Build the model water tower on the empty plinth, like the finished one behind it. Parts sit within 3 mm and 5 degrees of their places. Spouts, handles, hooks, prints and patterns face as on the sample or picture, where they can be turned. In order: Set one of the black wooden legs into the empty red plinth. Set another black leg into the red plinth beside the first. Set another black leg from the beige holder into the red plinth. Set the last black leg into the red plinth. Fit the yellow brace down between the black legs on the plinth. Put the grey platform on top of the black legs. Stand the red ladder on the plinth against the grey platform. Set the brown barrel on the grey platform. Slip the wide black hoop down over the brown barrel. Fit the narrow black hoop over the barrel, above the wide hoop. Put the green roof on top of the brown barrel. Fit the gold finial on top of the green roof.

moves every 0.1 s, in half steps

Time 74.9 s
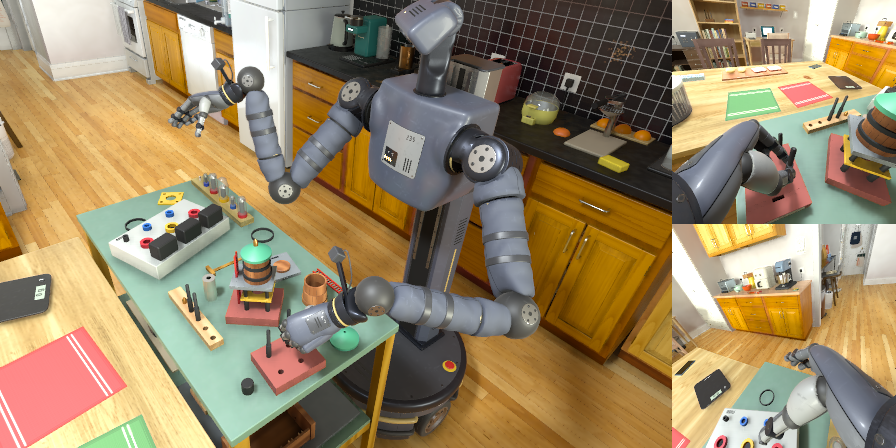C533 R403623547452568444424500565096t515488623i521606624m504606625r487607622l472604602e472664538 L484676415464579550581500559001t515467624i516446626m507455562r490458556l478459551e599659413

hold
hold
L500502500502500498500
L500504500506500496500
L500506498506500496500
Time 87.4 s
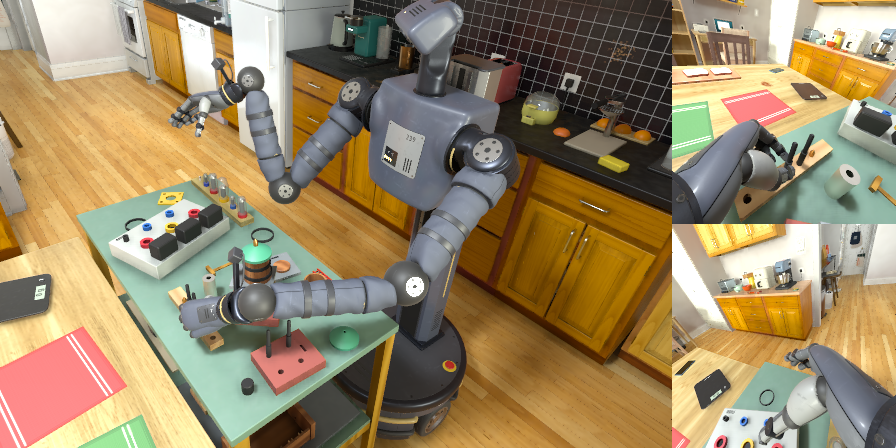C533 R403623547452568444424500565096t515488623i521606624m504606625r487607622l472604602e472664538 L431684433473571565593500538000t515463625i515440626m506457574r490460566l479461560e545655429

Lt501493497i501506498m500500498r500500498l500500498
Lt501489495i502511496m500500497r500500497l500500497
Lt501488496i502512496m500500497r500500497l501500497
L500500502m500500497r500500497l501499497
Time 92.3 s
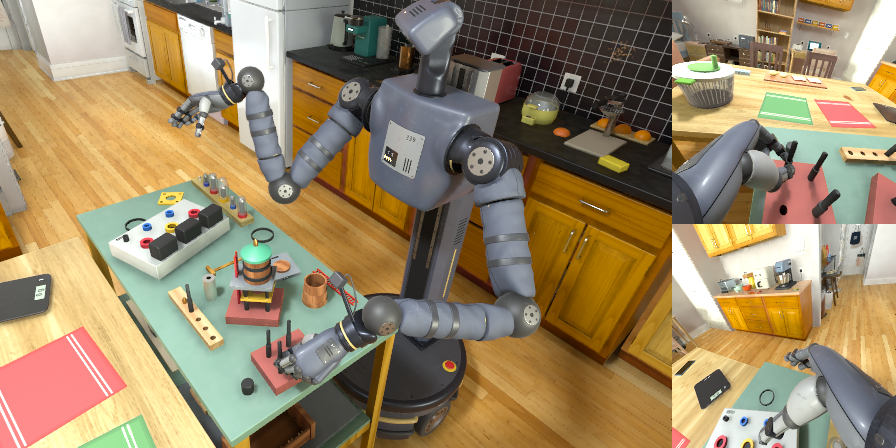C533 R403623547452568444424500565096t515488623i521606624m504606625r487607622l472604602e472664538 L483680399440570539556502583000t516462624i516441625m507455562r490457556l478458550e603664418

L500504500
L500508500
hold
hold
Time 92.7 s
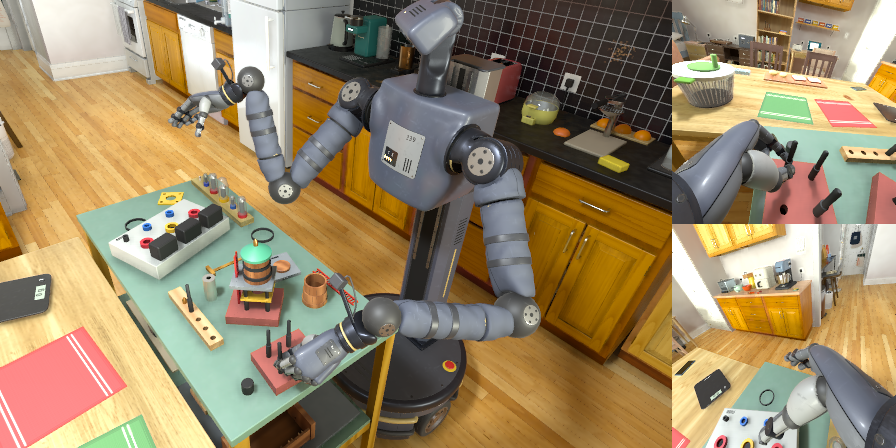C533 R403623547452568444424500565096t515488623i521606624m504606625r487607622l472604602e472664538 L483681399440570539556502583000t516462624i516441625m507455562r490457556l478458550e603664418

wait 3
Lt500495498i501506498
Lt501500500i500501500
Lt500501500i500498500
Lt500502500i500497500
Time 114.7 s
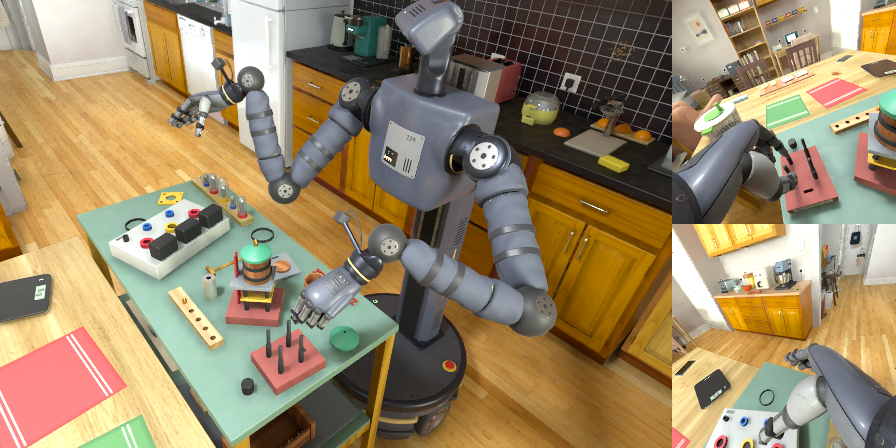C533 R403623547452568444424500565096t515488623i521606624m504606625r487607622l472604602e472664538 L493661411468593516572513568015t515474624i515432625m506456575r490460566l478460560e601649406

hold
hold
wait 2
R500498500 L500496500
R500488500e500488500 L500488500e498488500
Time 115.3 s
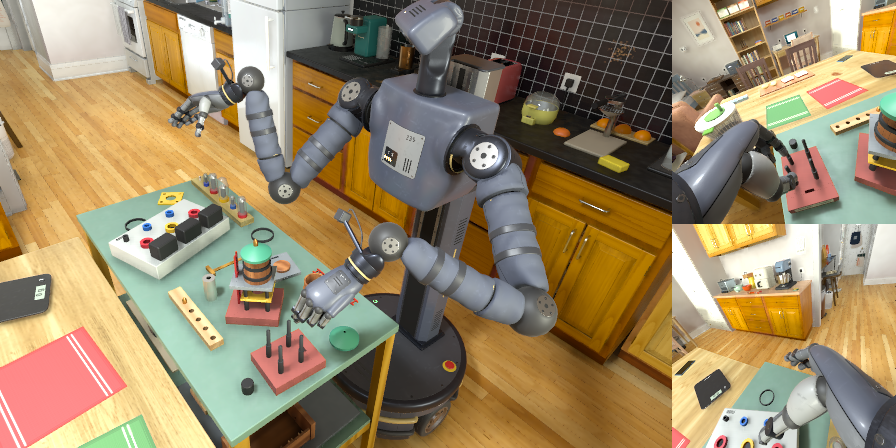C533 R403623547452568444424500565096t515488623i521606624m504606625r487607622l472604602e472664538 L493661411468593516572513568015t515474624i515432625m506456574r490460566l478460560e601649405

R500474500e502474500 L500474502e500472500
R500460502e500460500 L500460502e500460500
R502450502e496452500 L502450500e498456500
R500446500e492448500 L500446500e496454498
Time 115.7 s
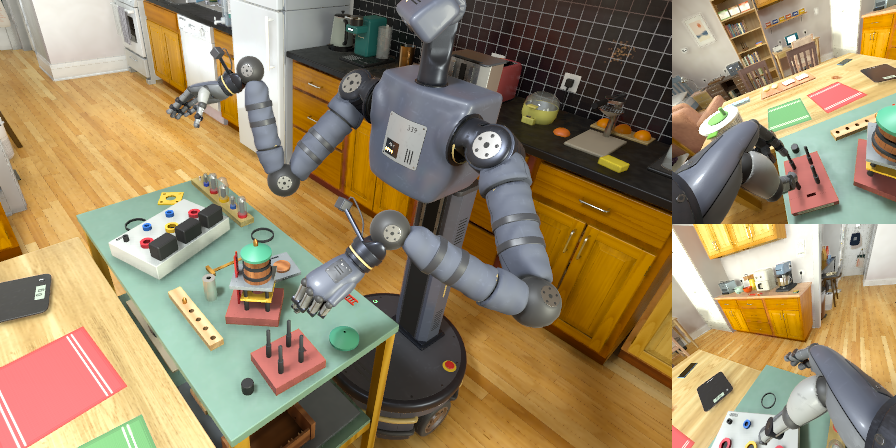C533 R403615547452568444424500565096t515488623i521606624m504606625r487607622l472604602e471656538 L493652411468593516572513568015t515474624i515432625m506456574r490460566l478460560e601641405

R500452500e496452500 L500452500e496456498
R500458500e498458500 L500458500e498458500
R500462500e502462502 L500462500e500460500
R500460500e502462500 L500462500e500460500
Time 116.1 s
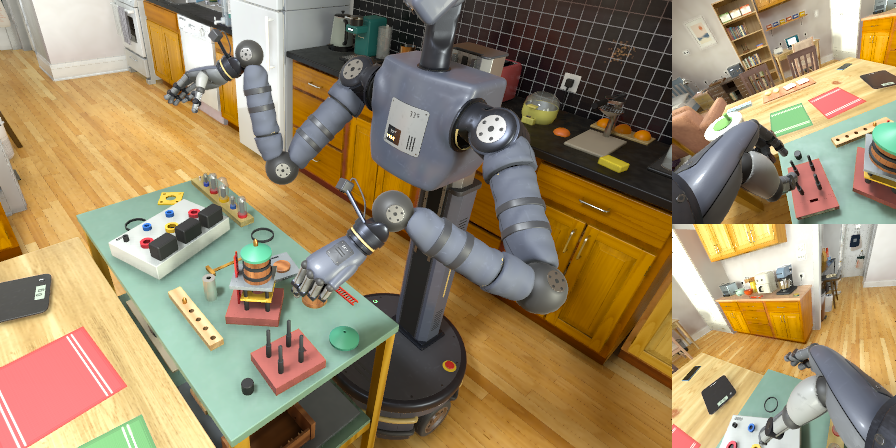C533 R403605547452568444424500565096t515488623i521606624m504606625r487607622l472604602e470646538 L493643411468593516572513568015t515474624i515432625m506456574r490460566l478460560e600632405

R500460500e502460500 L502460500e500460500
R500460500e502460500 L502460500e500460500
R500460500e502460500 L500460500e500458500
R502460500e502460500 L500460500e500458500
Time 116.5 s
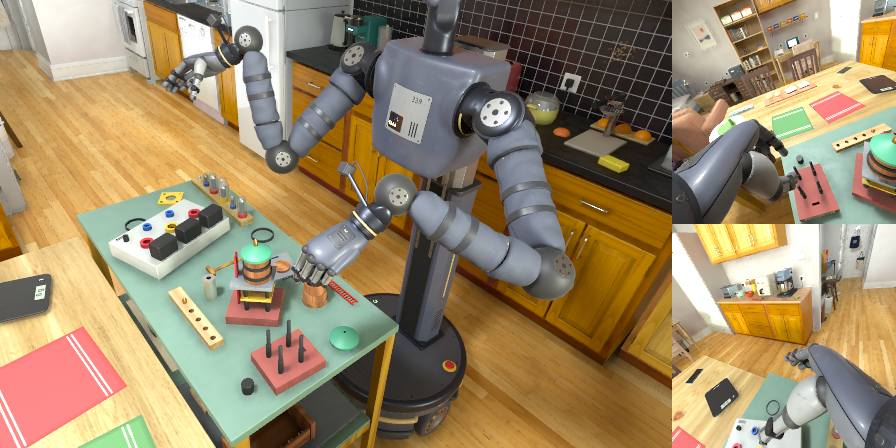C533 R403597547452568444424500565096t515488623i521606624m504606625r487607622l472604602e470638538 L493634411468593516572513568015t515474624i515432625m506456574r490460566l478460560e600623405

R502458500e500458500 L500458500e498458500
R500460500e502460500 L500460500e500460500
R500466500e508464500 L500466500e502462502
R500482500e512478501 L500480500e504472502
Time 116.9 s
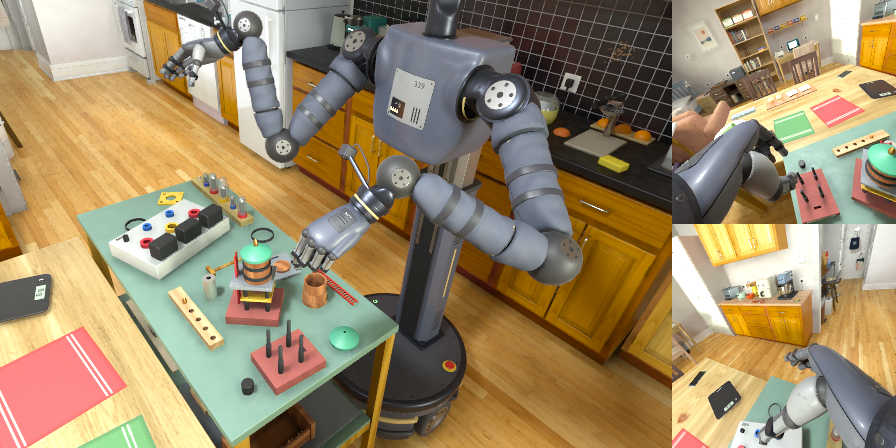C533 R403588547452568444424500565096t515488623i521606624m504606625r487607622l472604602e471629538 L493626411468594516572513568015t515474624i515432625m506456574r490460566l478460560e600615405

hold
hold
R500498500
hold
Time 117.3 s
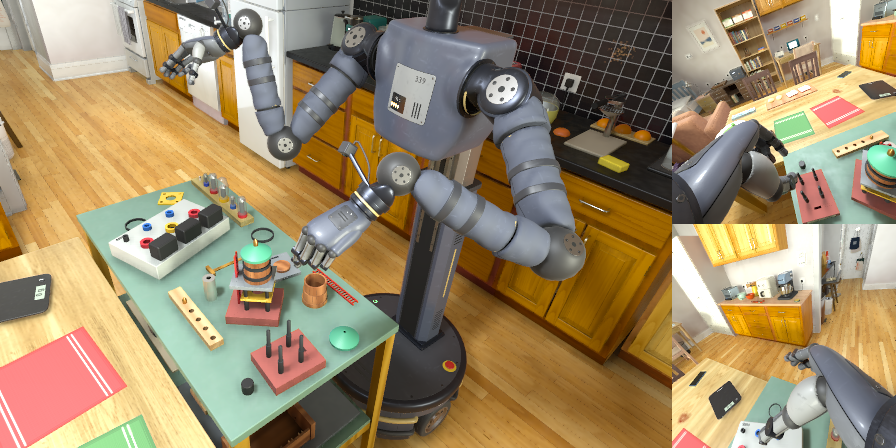C533 R403588547452568444424500565096t515488623i521606624m504606625r487607622l472604602e472628538 L493625411468593516572513568015t515474624i515432625m506456574r490460566l478460560e601613406

hold
B500500503
B500500515
B500500533
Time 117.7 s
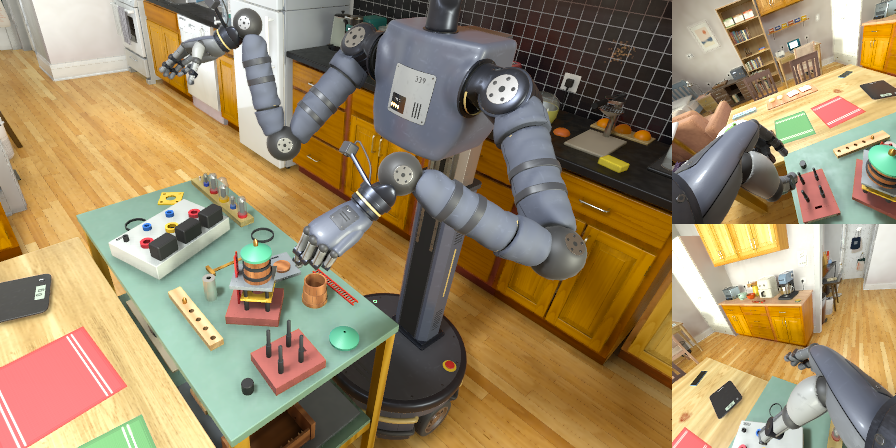C533 R403588545453568444423500564096t515488623i521606624m504606625r487607622l472604602e472628537 L495625410468594515571513569015t515474624i515432625m506456574r490460566l478460560e603613406

R500498496 L502500498 B500500550
R502498494 L506500496 B500500560
R502498494 L506500496500498500500 B500500561
B500500555
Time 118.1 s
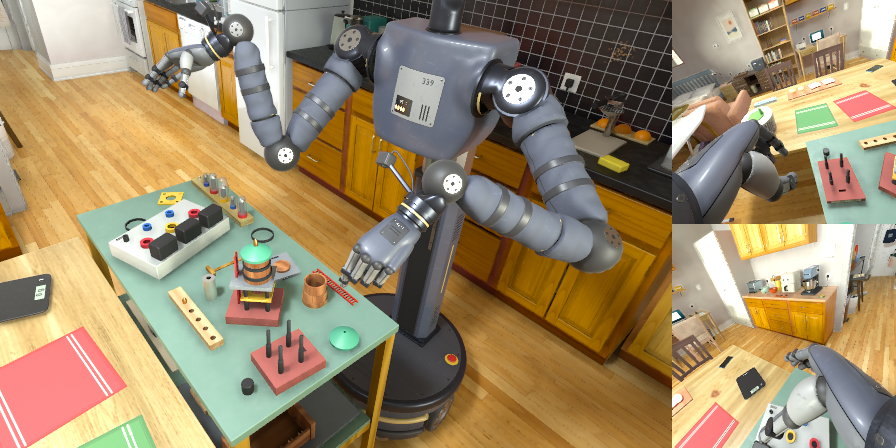C533 R403587516463568437414500550096t515488623i521606624m504606625r487607622l472604602e472628520 L516625398466594510558513580015t515474624i515432625m506456574r490460566l478460560e623613413

L498498504 B500500542
B500500524
R498502506
L496500502500502500500
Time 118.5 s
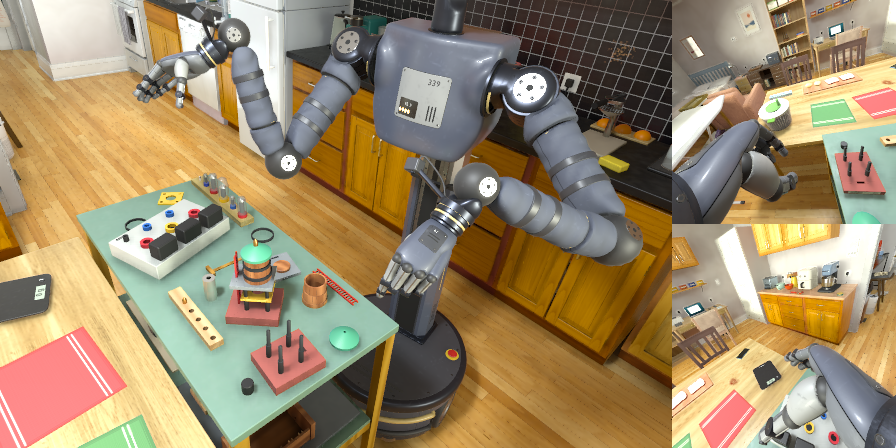C533 R405587502468568434410500543096t515488623i521606624m504606625r487607622l472604602e473628512 L528625394465593507551513585015t515474624i515432625m506456574r490460566l478460560e632613417

R498500504 L496500502
hold
hold
hold
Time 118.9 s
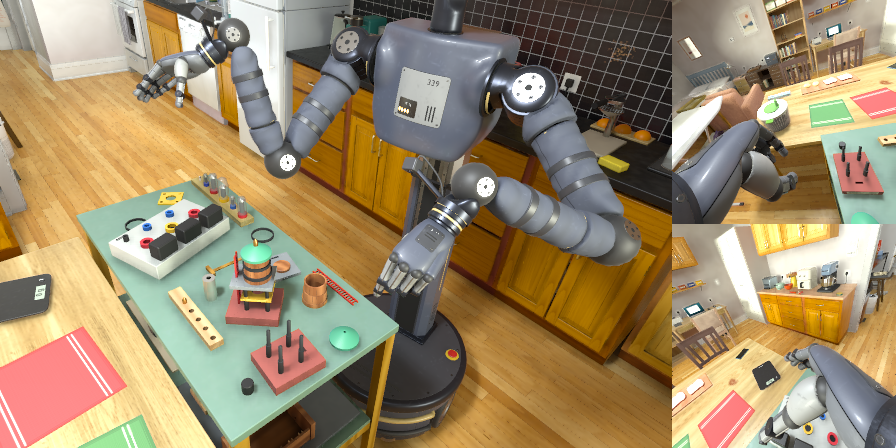C533 R405588503468568434410500543096t515488623i521606624m504606625r487607622l472604602e473628512 L527625395465594507552513584015t515474624i515432625m506456574r490460566l478460560e632613417

Rm500499500
Ri498500500m500485500r500492501l500499501
Ri496500500m500453485r500462496l502480507
Ri495500500m501445465r502437471l505448498
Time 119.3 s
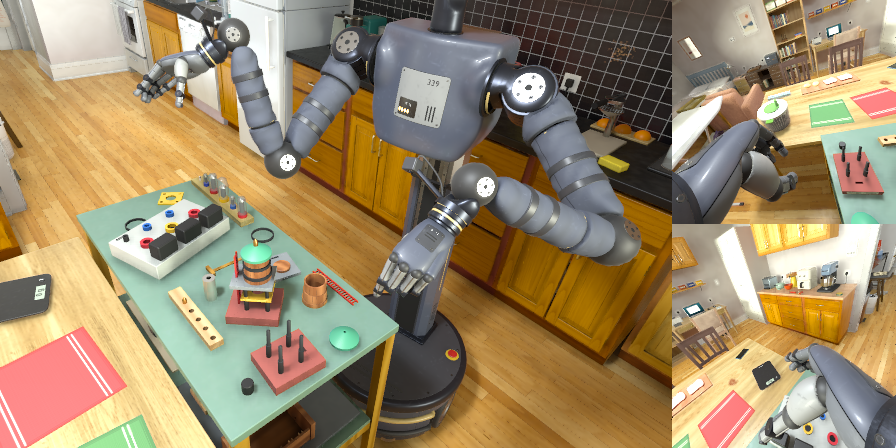C533 R405588503468568434410500543092t515488623i519606624m504585623r487592623l472599605e473628512 L526625395465594507552513584015t515474624i515432625m506456574r490460566l478460560e632613417

Rm502459453r502447450l507438471
Ri498500500m502483465r502475452l505460452
Rl502487464
Rm501499495l500500483
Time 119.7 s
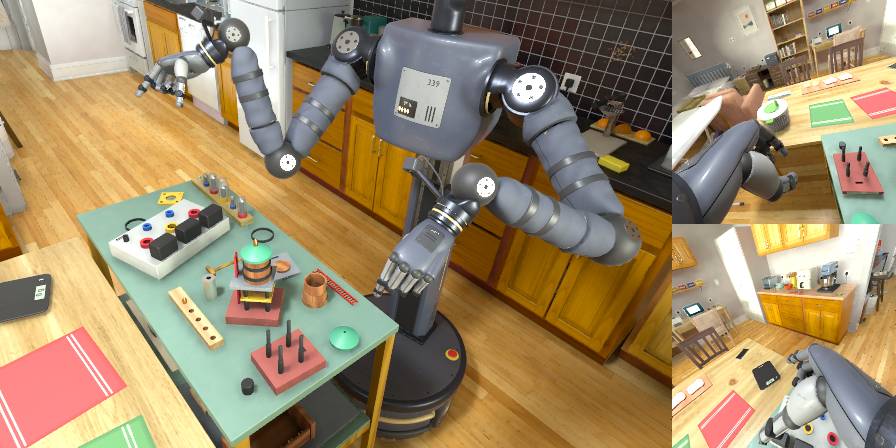C533 R405587503468568434410500543072t515488623i516605624m506544576r489540569l479538565e473628512 L527625395465593507552513584015t515474624i515432625m506456574r490460566l478460560e632613417

hold
R500504504t500508501i500492501m500500499r501500498l501501497 L504500498500498500500
R498512508502504498500t500512501i500489501 L512498495500494502500
R493526516504508494500t500513501i500488501r500500499 L525498487502488506500
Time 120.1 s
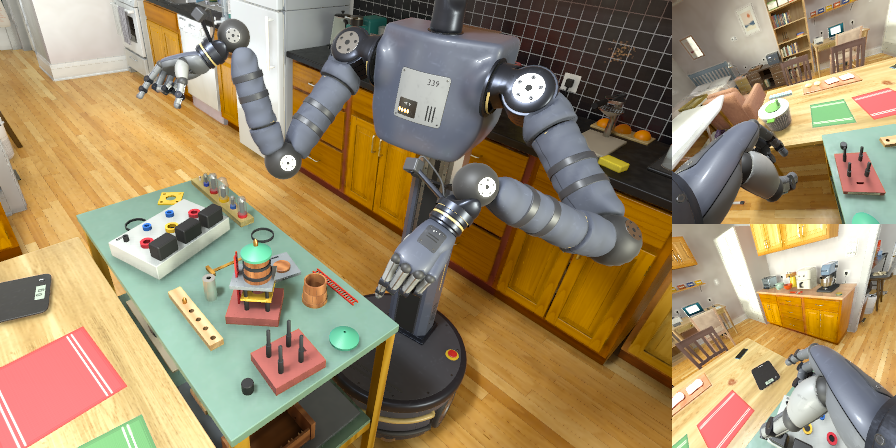C533 R404589504468569435410500544060t515495624i515598625m506544574r490540566l479539560e473629513 L528625394465593506550513586015t515474624i515432625m506456574r490460566l478460560e633613417

R488540525507512490500t500511497i500487491 L541496478501478510500
R486558539509518487500t500511491i500486486 L560496470503468514500
R481576551511522483500t501513483i501488484 L574494462503460518500
R477588557513526481500i501490490 L583494457505454520500
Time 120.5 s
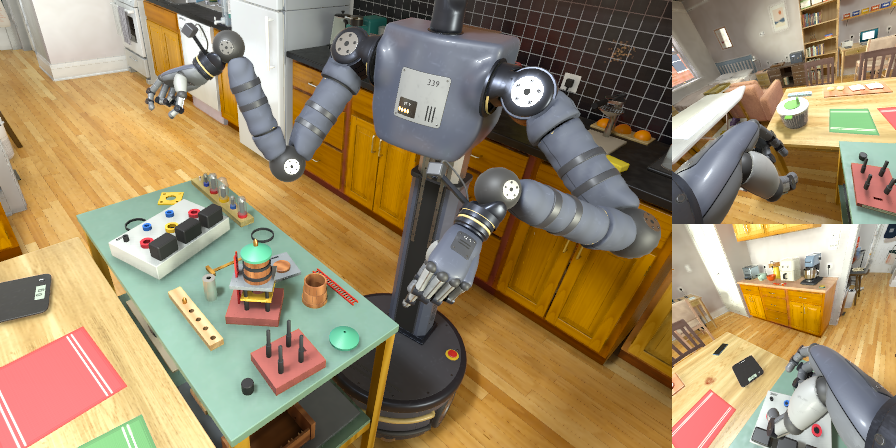C533 R401601511467576443417505555035t516511616i516579612m506544574r490540566l479539560e476633517 L539624388455589499529515594015t515474624i515432625m506456574r490460566l478460560e645611422

R472594560513528481500t500511491i501490496 L585492455505452520500
R472596560515530479500t500510497i500494499 L585492455505450520500
R472596560515530477500t501509499i501495500e512520533 L585494455505450520500e554478533
R472596560515530479500t500501499i501495499m500500499r500500499l500500499e508516533 L583494457505450520500e546484533
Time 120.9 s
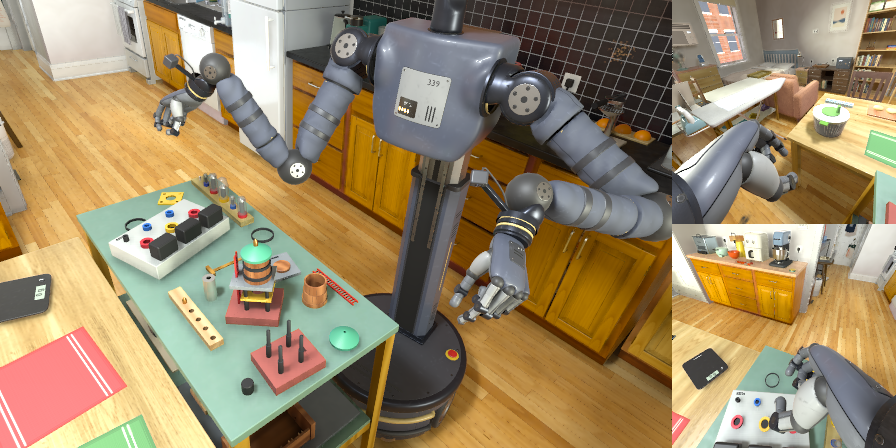C533 R395622525470586459431510572018t517523607i517570608m506544574r490540566l479539560e480639524 L557622378444581484491514599015t515474624i515432625m506456574r490460566l478460560e658606430

R472596562515532479500t500497500i500498500m499500500r501500500e504512528 L583494457505450520500e534498534
R472596562517532479500t500499500m500500501r500500501 L585494457505450520500e524512535
R472596560517530477500t500502499i500497499m500499500r500501500 L583496455505450520500e516522535
R472596560515530477500t501509497i502492496m500500497r500500497l500500498 L577496459503454518500e506526530
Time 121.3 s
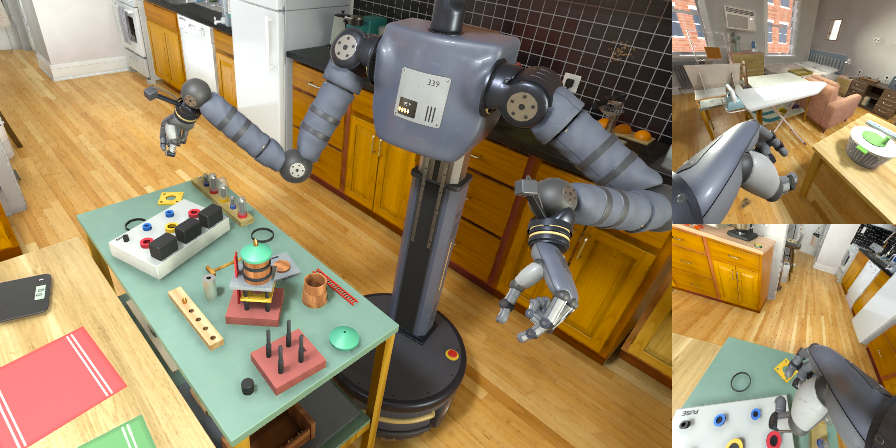C533 R389643539477594476451510587017t517523606i517567607m506543574r490540566l479539559e480640529 L575620368441573465455507589015t515474624i515432625m506456574r490460566l478460560e664607438

R470596562515530479500t500501500i500499500m500501500r499500500l500500501 L564498466503462514500e501524522
R470598560515530479500t500500501i499504502m500500501r500500501l500500501 L546498475503472510500e497518512
R470596560515530479500m500500502 L529498484502482508500
R470596558515528481500 L517500491500490504500
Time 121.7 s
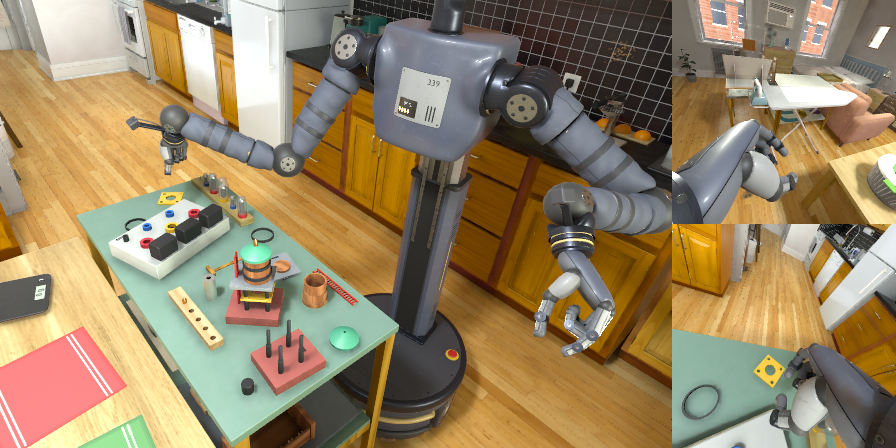C533 R383664552489599490473506596015t517526606i517567608m506543574r490540566l478539559e473638534 L586619362443568454437500578015t515474624i515432625m506456574r490460566l478460560e664611441

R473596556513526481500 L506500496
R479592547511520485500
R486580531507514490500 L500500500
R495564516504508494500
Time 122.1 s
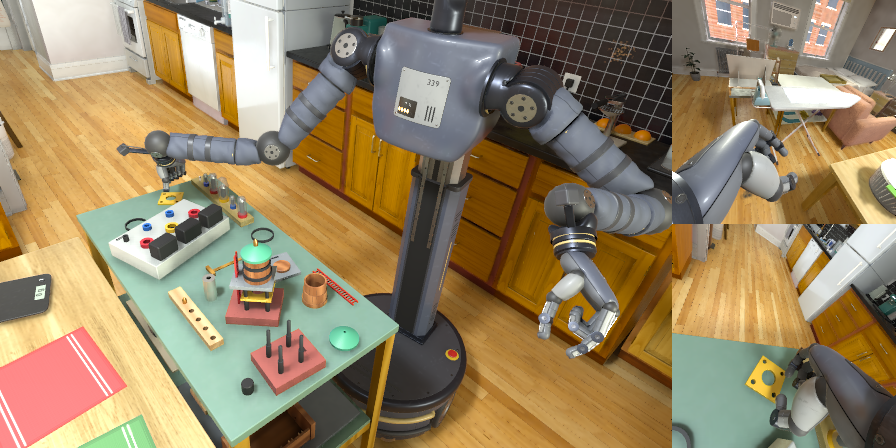C533 R378683562499600499488501599015t517525606i517568608m506543574r490541566l479539560e463632539 L586619362444568453436500577015t515474624i515432625m506456574r490460566l478460560e664612442

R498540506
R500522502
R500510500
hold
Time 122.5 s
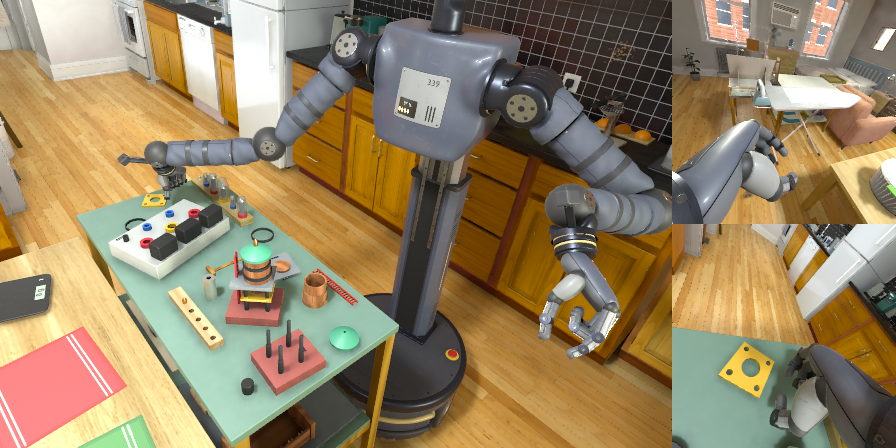C533 R378689563500600500490500599015t517525606i517568608m506543574r490541566l479539560e462630540 L587619362444568453436500577015t515474624i515432625m506456574r490460566l478460560e664612442

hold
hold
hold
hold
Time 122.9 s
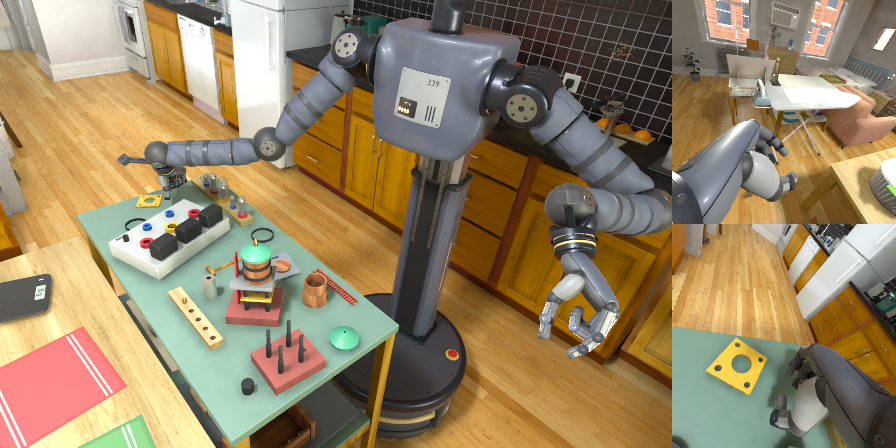C533 R378689563500600500490500599015t517525606i517568608m506543574r490541566l479539560e462630540 L587619362444568453436500577015t515474624i515432625m506456574r490460566l478460560e664612442

R498498500500494500500
R496496500500486500500
R494494502500472500500
R492492504500460500500
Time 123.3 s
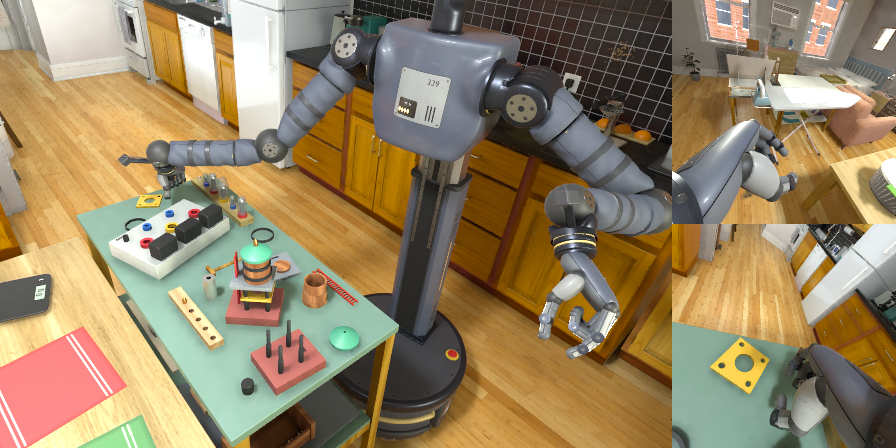C533 R377689563500600500479500598015t517525606i517568608m506543574r490541566l479539560e464632541 L587619362444568453436500577015t515474624i515432625m506456574r490460566l478460560e664612442

R490490503500452500500
R488490503500448500500
R490490501500448500500
R490490501500448500500
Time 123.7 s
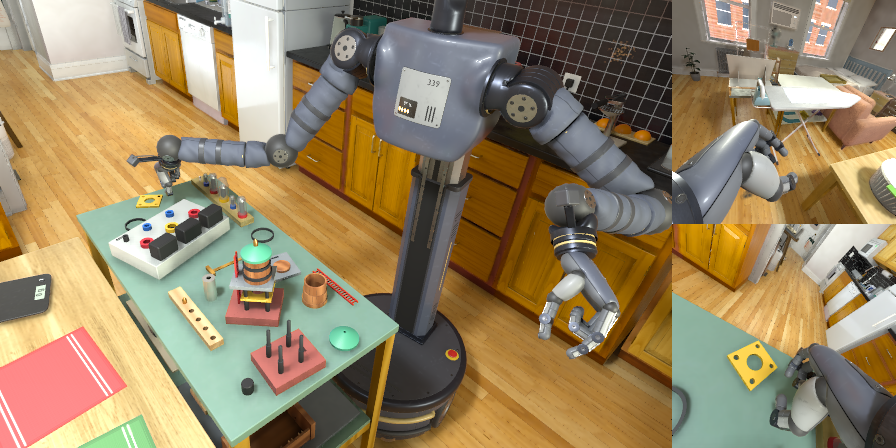C533 R375686564500600501441500581015t517525606i517568608m506543574r490541566l479539560e471639547 L587619362444568453436500577015t515474624i515432625m506456574r490460566l478460560e664612442

R490492503500446502500
R488492503498446502500
R488492503498448500500
R488494503500448500500
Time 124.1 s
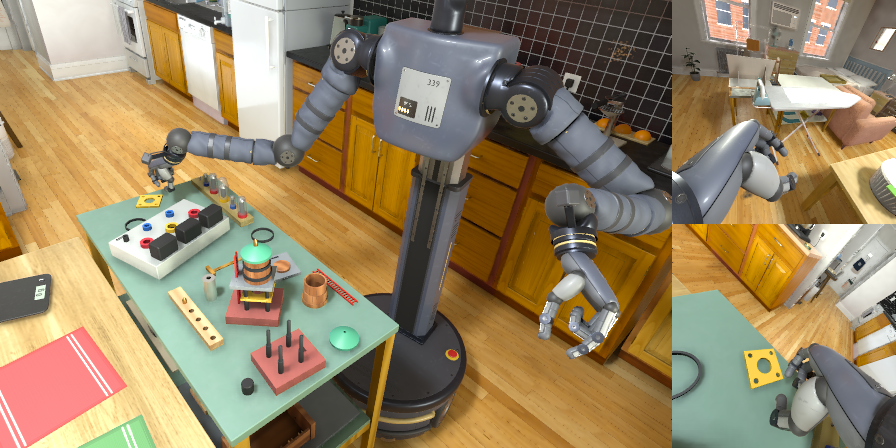C533 R373685564500600500417500556015t517525606i517568608m506543574r490541566l479539560e474641553 L587619362444568453436500577015t515474624i515432625m506456574r490460566l478460560e664612442

R490496503500446500500
R490498503500446500500
R490498503500448500500
R490504503500448500500
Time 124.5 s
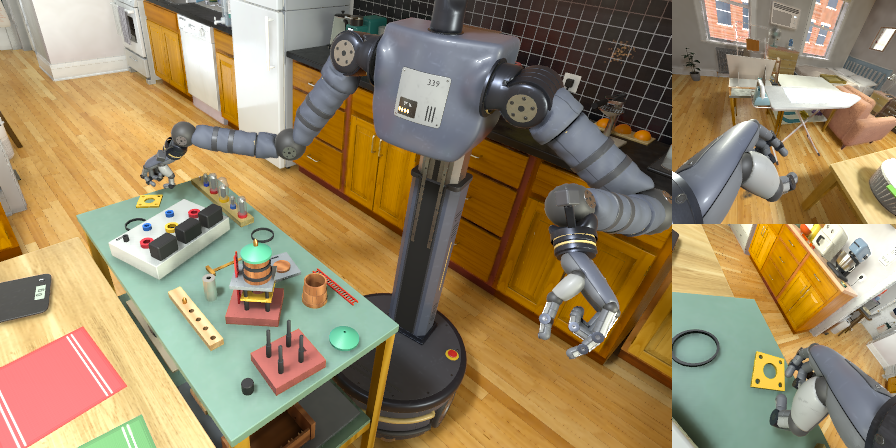C533 R370684565500600501402500520015t517525606i517568608m506543574r490541566l479539560e474640563 L587619362444568453436500577015t515474624i515432625m506456574r490460566l478460560e664612442

R490510503498450500500
R490516503498458500500
R494518502500472500500
R496518500500486500500
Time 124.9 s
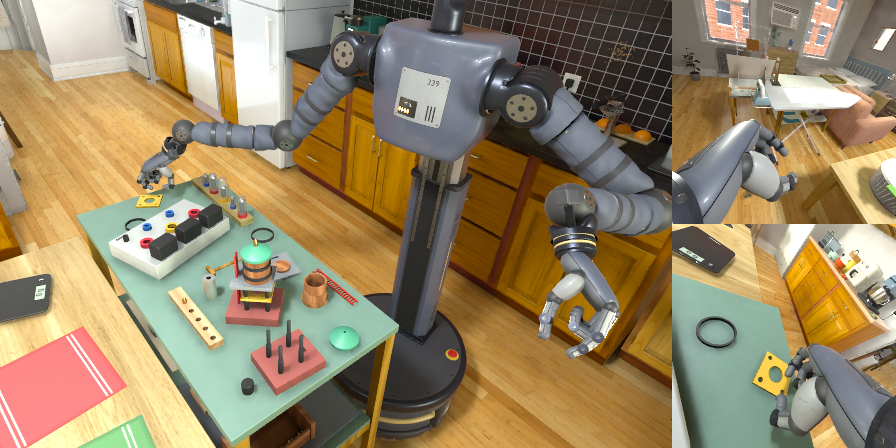C533 R368687565500600501401500490015t517525606i517568608m506543574r490541566l479539560e471636570 L587619362444568453436500577015t515474624i515432625m506456574r490460566l478460560e664612442

R500512500
R500504500498498502500
R500502500
R500502500500500500500
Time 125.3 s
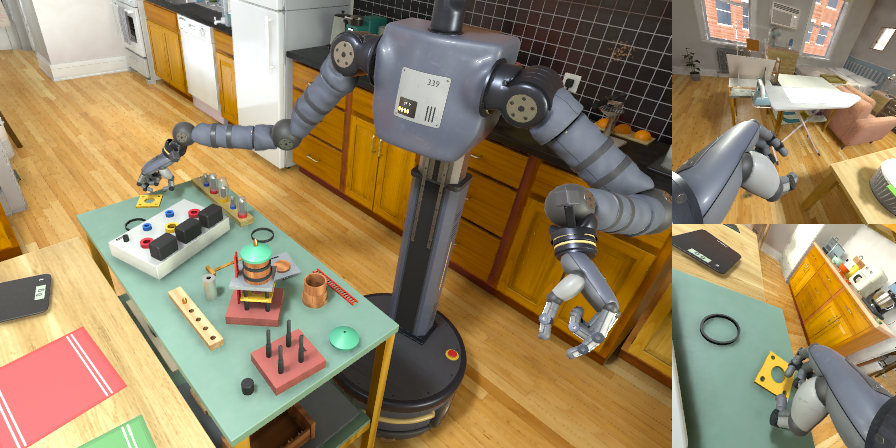C533 R368689565499600500401499487015t517525606i517568608m506543574r490541566l479539560e471636571 L587619362444568453436500577015t515474624i515432625m506456574r490460566l478460560e664612442

hold
hold
R498508500
R496520500
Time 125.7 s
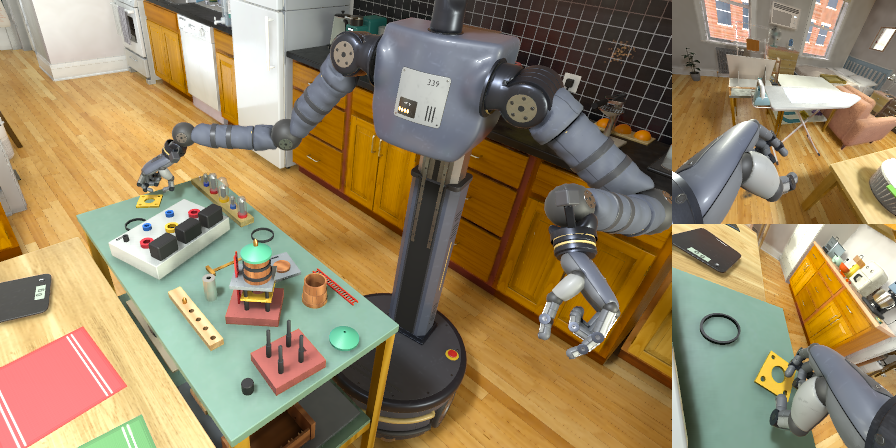C533 R368690565500600500401500487015t517525606i517568608m506543574r490541566l479539560e471636571 L587619362444568453436500577015t515474624i515432625m506456574r490460566l478460560e664612442

R496532498
R494540498
R496536500
R498524500
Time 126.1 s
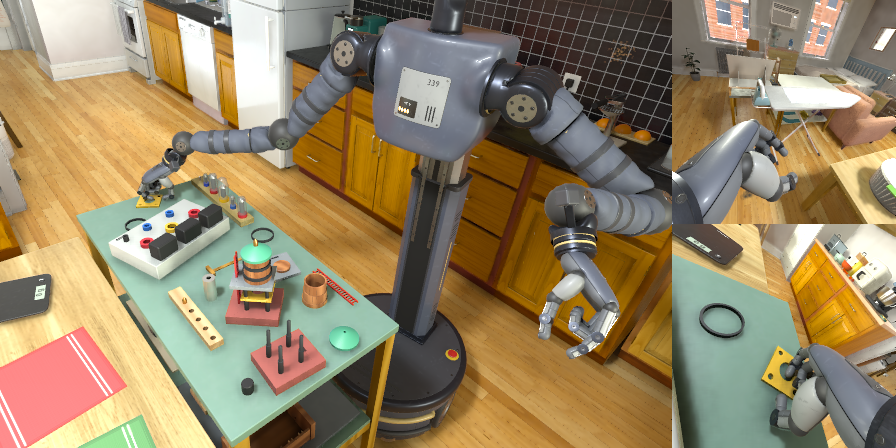C533 R367697565500600500401500487015t517525606i517568608m506543574r490541566l479539560e469635569 L586619362444568453436500577015t515474624i515432625m506456574r490460566l478460560e664612442

R500512500
hold
R502504500
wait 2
Rt501505500i501495500
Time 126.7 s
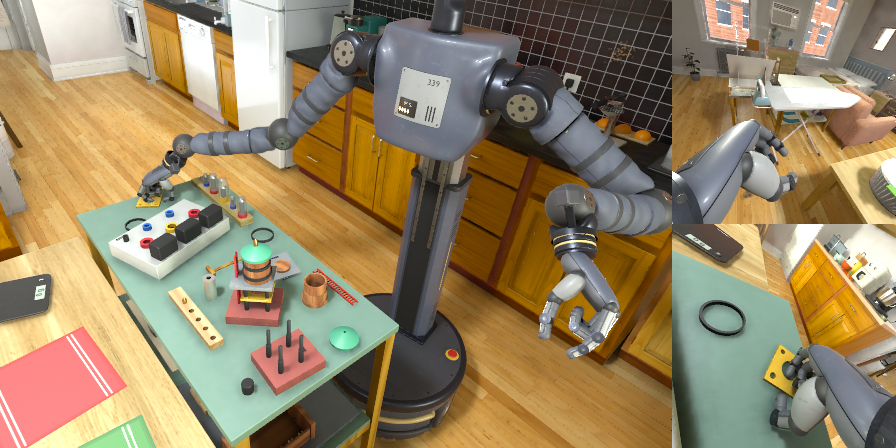C533 R367698565499600500401499487015t517525606i517568607m506543574r490541566l479539560e469635568 L587619362444568453436500577015t515474624i515432625m506456574r490460566l478460560e664612442

hold
hold
Ri500496500
Ri500496500
Rt500502500i500496500
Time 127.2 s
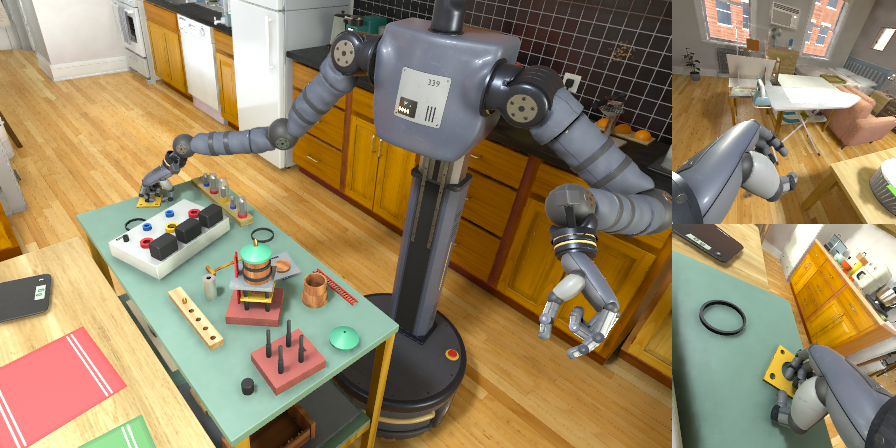C533 R367698565500600500401500487007t518530606i518561607m506543574r490541566l479539560e469635568 L587619362444568453436500577015t515474624i515432625m506456574r490460566l478460560e664612442

Rt500499500i500499500
Rt500502499i500498499m500500498r500500498l500500499
Rt500504498i501496498m500500497r500500497l501500497
Rm500500497
Rt501505498i501495498m500500497r500500497l501501497
Ri501494498m500500497r500500497
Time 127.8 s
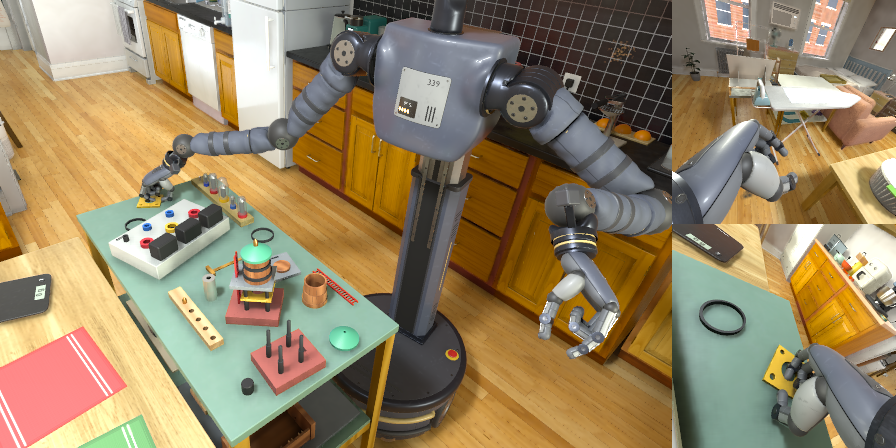C533 R367699565500600500401500487006t518531606i518561607m506543571r490540563l479540556e469635568 L587619362444568453436500577015t515474624i515432625m506456574r490460566l478460560e664612442

Rm500500497r500500497l500500498
Rt500504498m500500497r500500497l500500498
hold
R500498500m500500497r500501497l500501498
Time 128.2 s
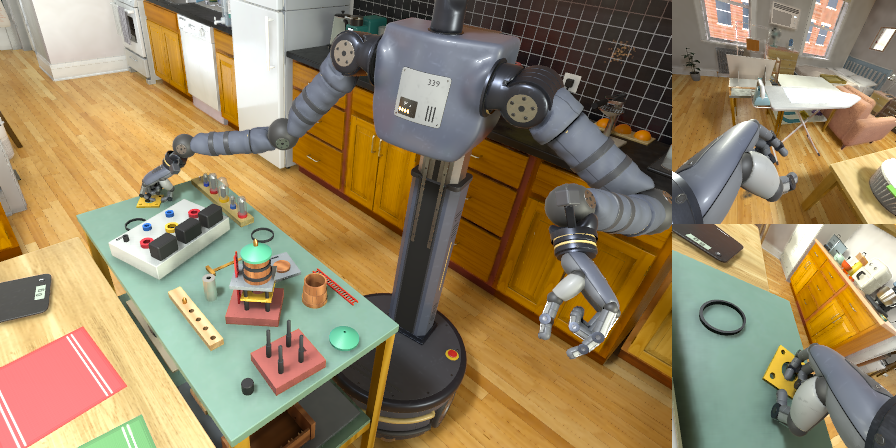C533 R367699565500600500401500487006t518532606i518561607m506544567r490540559l479540554e469635568 L587619362444568453436500577015t515474624i515432625m506456574r490460566l478460560e664612442

R500488500
R500472494500498500500m500500497l500501498
R501458482500494500500m500501498r499501498
R501452458500486500500
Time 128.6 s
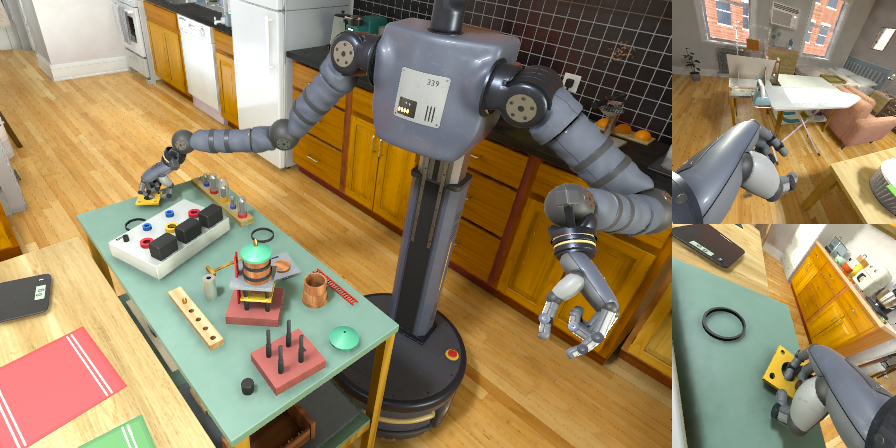C533 R367694563500600500401500485006t518532606i518561608m506544564r490541557l478541552e470636569 L586619362444568453436500577015t515474624i515432625m506456574r490460566l478460560e664612442

R502452432500478500500
R503452412500470500500
R504450396500464498500
R505446390498460498500
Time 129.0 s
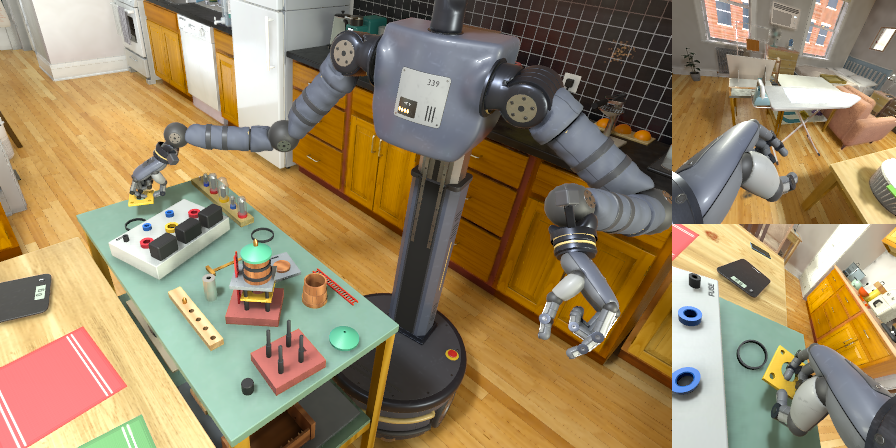C533 R368683546500600501406500465006t518532606i518561608m506544563r490542556l478541551e469635566 L587619362444568453436500577015t515474624i515432625m506456574r490460566l478460560e664612442

R505444390498460500500
R507446390498460500500
R509448388500460500500
R517452389500460500500
